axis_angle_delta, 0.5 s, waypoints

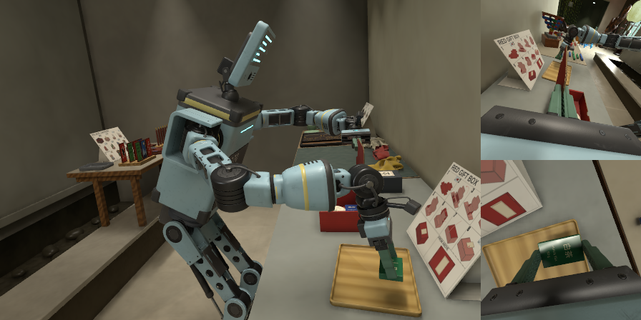R 622 -476 101, 26 -3 -96, -12 -99 -1, 79. L 571 104 257, 6 -96 -26, -100 -6 1, 2. Base. Camera 535 -1250 546, -31 93 -22, 95 29 -11

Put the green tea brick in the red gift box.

right position: -0.5 1.2 1.3; rotation: 0.06 0.15 0.99 0.8; gripper: 7.3
left position: 0.0 0.0 0.0; rotation: 0.97 0.24 0.01 0.1; gripper: 0.3
base: 0.0 0.0 0.0
